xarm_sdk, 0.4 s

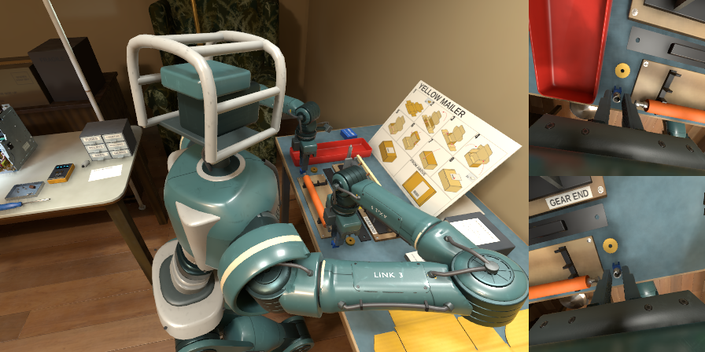R 298 -93 40, 1 0 -100, -20 -98 0, 19. L 363 228 39, 0 0 -100, -21 -98 0, 19. Base. Camera -46 -460 679, 26 71 -66, 93 -37 -3
right.set_servo_cartesian([298.0, -92.7, 39.9, 179.9, -0.6, -11.4])
right.set_gripper_position(150)
left.set_servo_cartesian([363.2, 228.1, 38.9, -179.9, 0.0, -11.9])
left.set_gripper_position(150)
base.move(0.0, 0.0, 0.0)

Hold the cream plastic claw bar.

right.set_servo_cartesian([326.1, -75.6, 114.3, 179.9, -0.7, -24.1])
right.set_gripper_position(127)
left.set_servo_cartesian([371.8, 229.0, 99.6, -180.0, -0.1, 8.5])
left.set_gripper_position(259)
